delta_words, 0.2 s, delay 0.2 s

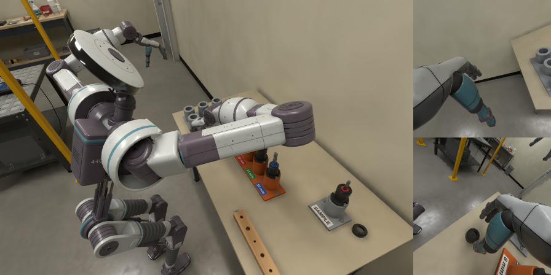R -115 844 912, 1 100 1, -66 0 75, 70, tips 21 13 153, 34 103 155, 9 103 154. L -394 585 1423, 0 100 0, -75 0 -66, 119, tips 22 14 152, 30 -130 154, 6 -130 154. Camera 916, -7 68 73, 99 10 0

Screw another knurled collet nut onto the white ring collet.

R down 19 near 1 tipleft 1 close 7t500505500i500495500m500496500 L right 0
